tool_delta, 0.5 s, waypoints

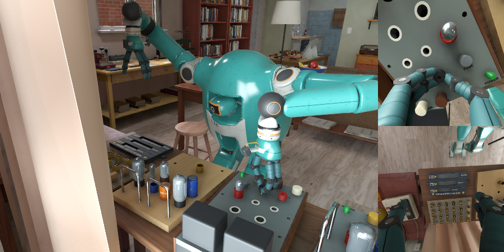R -218 199 1118, 0 100 0, 75 0 -66, 126, tips 0 -75 146, 12 74 147, -12 74 147. L 218 439 667, 0 100 -8, -37 7 92, 11, tips 0 14 144, 12 -16 146, -12 -12 146. Base. Camera 520, 0 36 93, 100 -1 0

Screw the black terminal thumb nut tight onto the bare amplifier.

R500500500 L498496501497508620489t500471484i500528485m500522490
